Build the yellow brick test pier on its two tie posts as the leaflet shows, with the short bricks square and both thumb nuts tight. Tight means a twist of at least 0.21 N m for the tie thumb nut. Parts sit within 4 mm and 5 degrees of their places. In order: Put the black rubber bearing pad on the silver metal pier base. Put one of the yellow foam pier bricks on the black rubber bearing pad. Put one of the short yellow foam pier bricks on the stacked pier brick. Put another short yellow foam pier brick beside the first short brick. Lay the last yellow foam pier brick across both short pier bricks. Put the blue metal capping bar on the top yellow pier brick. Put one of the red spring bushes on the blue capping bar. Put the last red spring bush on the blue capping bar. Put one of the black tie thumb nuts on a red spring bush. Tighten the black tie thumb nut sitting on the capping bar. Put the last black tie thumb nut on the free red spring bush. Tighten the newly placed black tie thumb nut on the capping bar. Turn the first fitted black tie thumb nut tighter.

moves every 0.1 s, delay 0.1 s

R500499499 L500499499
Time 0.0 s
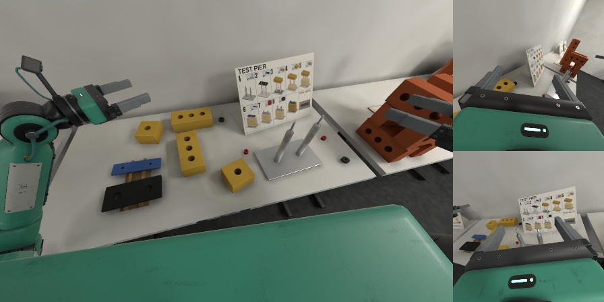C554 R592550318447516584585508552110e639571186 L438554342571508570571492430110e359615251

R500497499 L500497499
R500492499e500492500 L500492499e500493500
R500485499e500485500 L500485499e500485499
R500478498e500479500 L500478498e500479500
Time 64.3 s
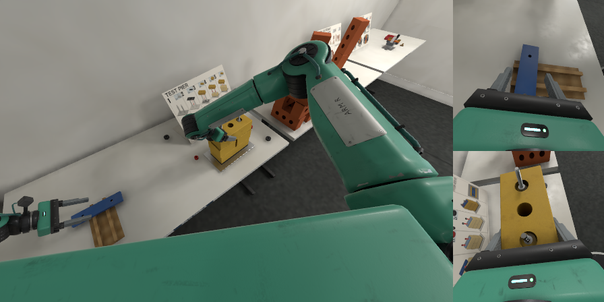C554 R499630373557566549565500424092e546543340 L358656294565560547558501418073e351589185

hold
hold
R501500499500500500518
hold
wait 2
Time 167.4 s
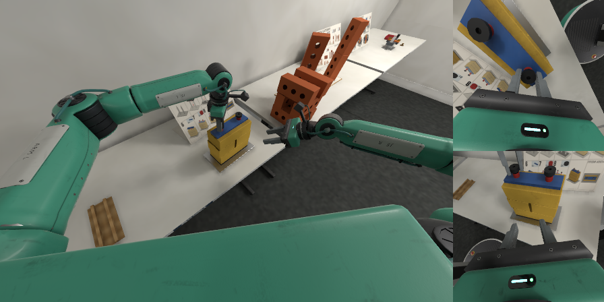C554 R538616353426559531539500592047e650566279 L491615367500600501472501404030e408562322

L499501500500552501500
L499501500500552501500
L499501500500551500500
L499501500500552500500
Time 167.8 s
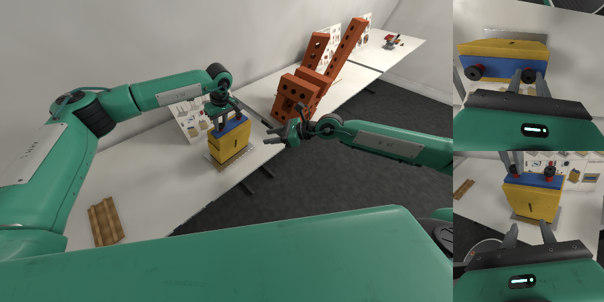C554 R538616353426559531539500592047e650566279 L491615367500600501413500450030e408561322

L499501500500552500500
L499501500500551500500
L499501500500551500500
L499501500500549500500
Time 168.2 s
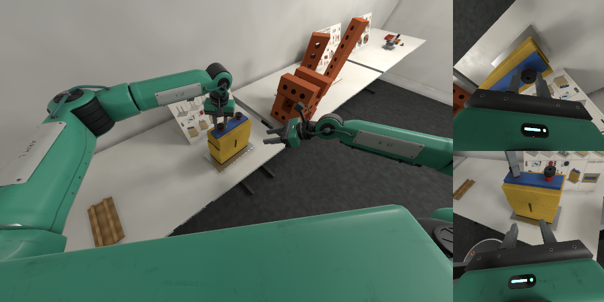C554 R538616353426559531539500592047e650566279 L491615367500600501403500524030e408560322

L499501500500530500500
L499501500500511500500
hold
hold
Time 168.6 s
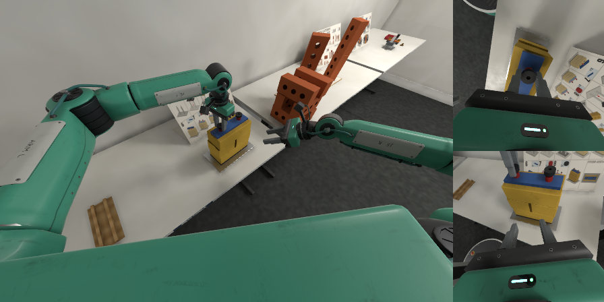C554 R538616353426559531538500592047e650566279 L491615367500600501424500565030e408559322

hold
L500501500500477500510
L500501500500453500509
L499500500500444500500
L499498499501443500500
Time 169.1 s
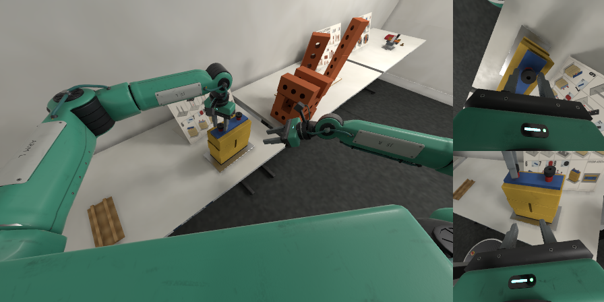C554 R538616353426559531539500592047e650566279 L491615367500600501407500537040e409560322

L499498498501443500500
L499498498500444500500
L499499499500444499500e502508500
L499499499501444499500
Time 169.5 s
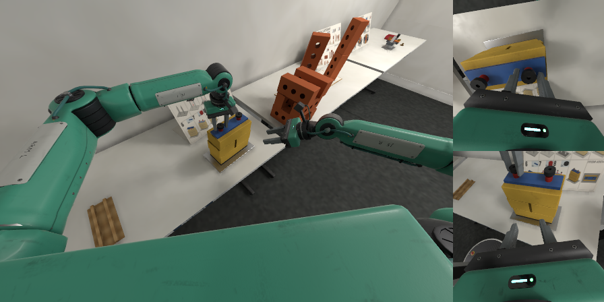C554 R538616353426559531539500592047e650566279 L491615367500600501411500455039e409560322

L499499499500444500500
L499499499500444500500
L500499499500444500500
L499499499501444500500
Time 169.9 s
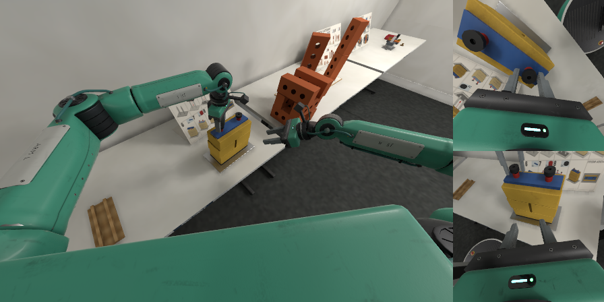C554 R538617353426559531539500592047e650566279 L491615367500600500473500404039e409563321

L499498499501445500500
L499499498501444500500
L499499498500443499500
L499499499500444499500
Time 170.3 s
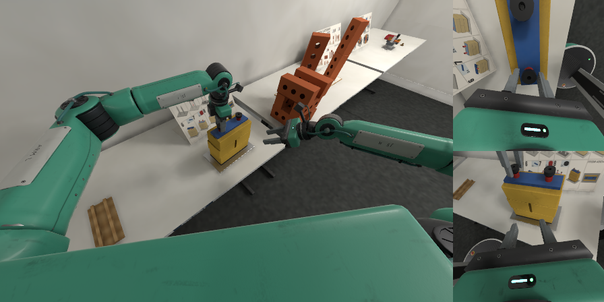C554 R538617353426559531539500592047e650566279 L491615367500600501554501416039e409564321

L499499499500444500500
L500499499500444500500
L500499499500445500500
L499499499500444500500
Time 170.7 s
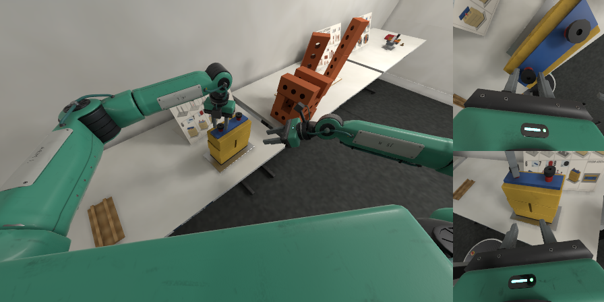C554 R538617353426559531539500592047e650566279 L491615367500600501599500483039e409566321

L499500498501444500500
L499500498501444500500
L499499499500444500500e505510500
L499499499500452500483
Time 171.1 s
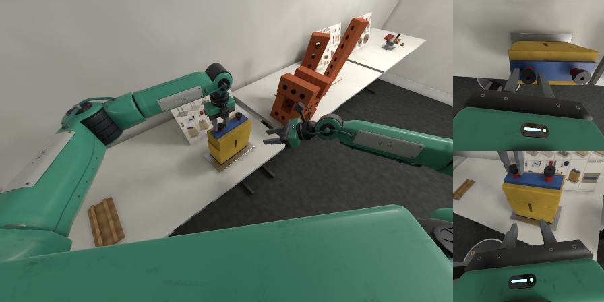C554 R538617353426559531539500592047e650566279 L491615366500600501579499562039e409569321

L499499499500491500500
L499500499500532500500
L500500499500552500500
L500500499500556500500
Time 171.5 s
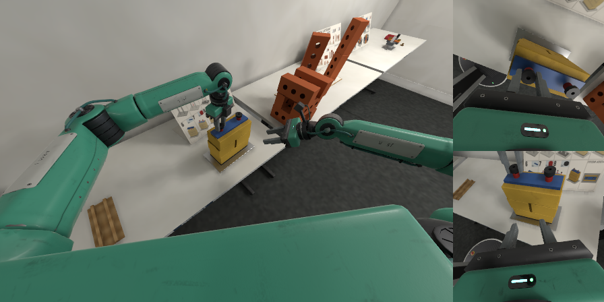C554 R538616353426559531538500592047e650566279 L490615367500600501567499574029e410570321

L500501499500556500492
L500501499500557500500
L499501499500556500500
L499501499500557500500
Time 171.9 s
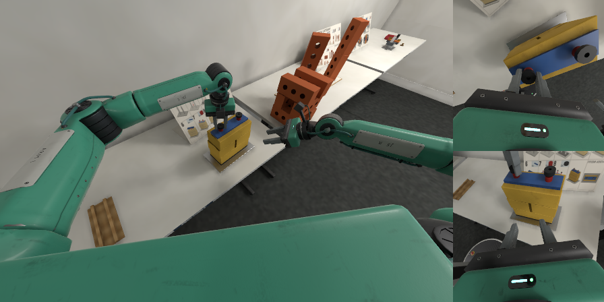C554 R538616353426559531539500592047e650566279 L491615367500600501600500500029e409567321

L499501499500557500500
L499501499500556500500
L499501499500556500500
L499501499500557500500
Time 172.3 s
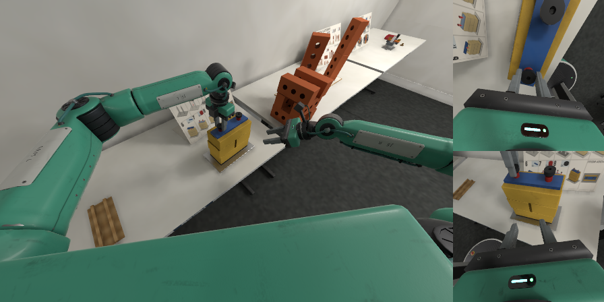C554 R538616353426559531539500592047e650566279 L491615367500600501567500426029e409565321

L498501499500556500500
L498501499500556500500
L498501500500556501500
L498501500500556501500
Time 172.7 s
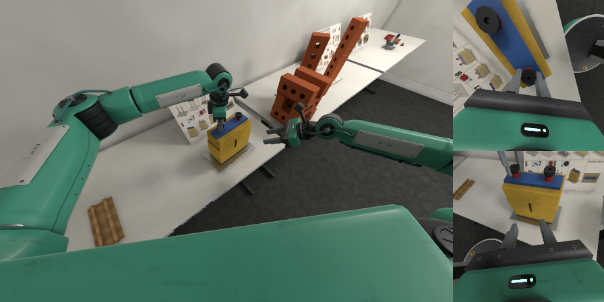C554 R538616353426559531539500592047e650566279 L491615366500600501490501401029e408563321

L498501500500556500500
L498500500500556500500
L499500500500558500500
L500500499500557500500
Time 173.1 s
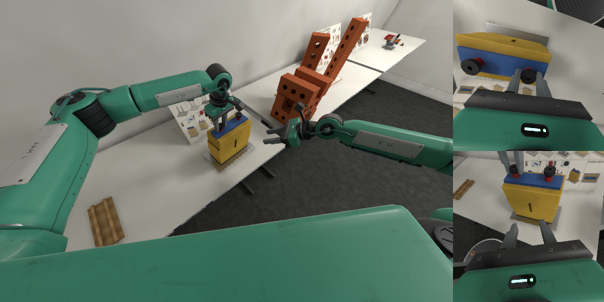C554 R538616353426559531539500592047e650566279 L490615367500600501420501440031e408561322

L500499499500557500500
L499499499500558500500
L499499499500558500500
L499499499500553500500
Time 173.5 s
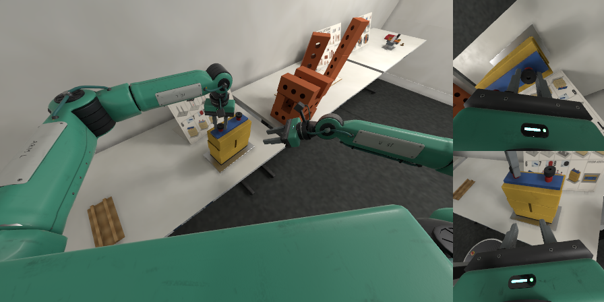C554 R538616353426559531539500592047e650566279 L491615366500600501402500520031e408560322

L499499499500533500500
hold
L499499499501503501500
hold
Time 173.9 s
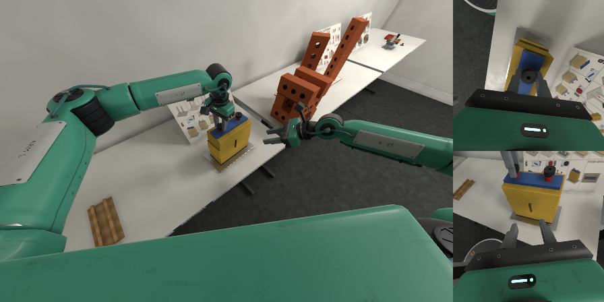C554 R538616353426559531539500592047e650566279 L491615367500600500424500564031e408559322

L499499499500501500500
hold
hold
L499499499500500500514
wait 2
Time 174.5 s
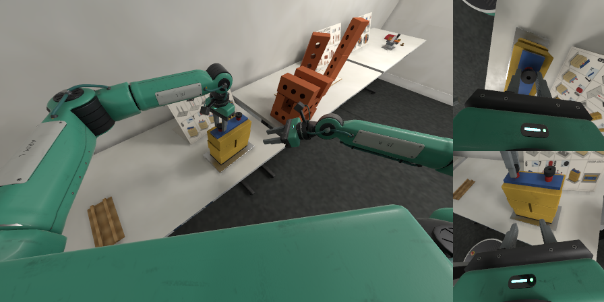C554 R538616353426559531539500592047e650566279 L491615367500600501424499565036e409559322

hold
L499497498
L499489498
L500481500
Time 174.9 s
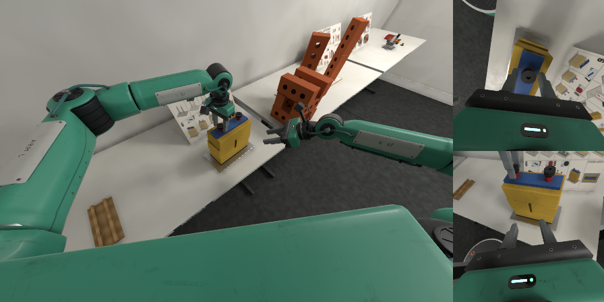C554 R538616353426559531538500592047e650566279 L491615366500600501424499565045e408559322

L508481508500494500500
L518487516500488500500
L525494521500485500500
L528498524500483500500
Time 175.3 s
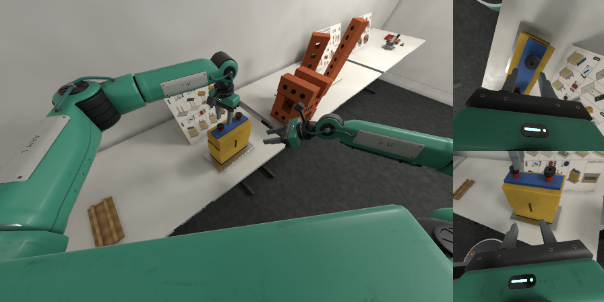C554 R538616353426559531539500592047e650566279 L496608371500600500417500556045e414556323

L528499525501482499500
L527499524501482499500
L521503519501485500500
L516508513501489500500
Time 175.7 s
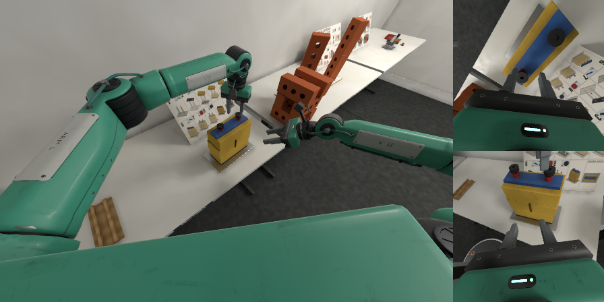C554 R538616353426559531539500592047e650566279 L508608382500600500405500533045e431555325

L508514507
L501516502
L498510499
hold
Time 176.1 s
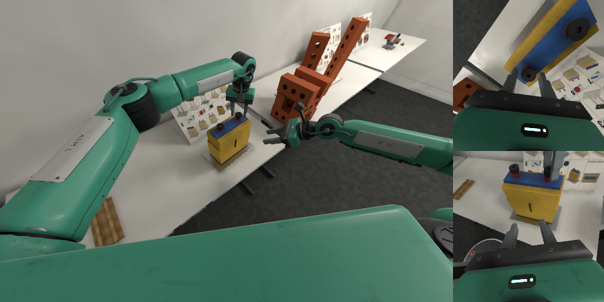C554 R538616353426559531539500592047e650566279 L511614385500600500404500526045e439558325

hold
hold
L500499499500477500494
L499499499500455500500
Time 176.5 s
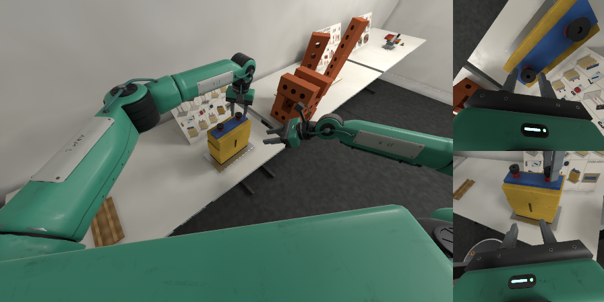C554 R538616353426559531538500592047e650566279 L511615385500600501403500523045e439558325

L499499498500448499500
L499499498500448499500
L499499498500447500500
L499499498500447500500
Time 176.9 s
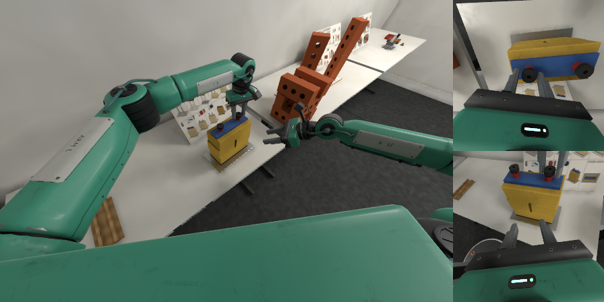C554 R538616353426559531539500592047e650566279 L511615385501600501415501448039e438558325

L499499499500447500500
L499499499500447500500e504507499
L499499498500447500500
L499500498500447500500
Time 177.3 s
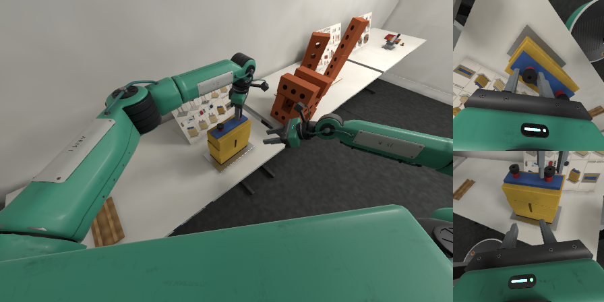C554 R538616353426559531539500592047e650566279 L511615385500600500477500403039e439560325

L499499499500446500500
L499499499500447500500
L499498499501448500500
L499498499501447500500
